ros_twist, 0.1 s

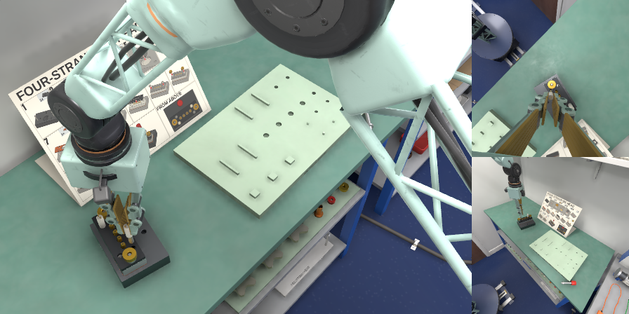R 803 140 159, 0 0 -100, 79 61 0, 12. Camera 294 377 1041, 42 -44 -79, -72 -69 0

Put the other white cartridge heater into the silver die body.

twist: {linear: {x: 0.000, y: 0.000, z: -0.046}, angular: {x: 0.00, y: 0.00, z: 0.00}}
gripper: {position: 0.000}
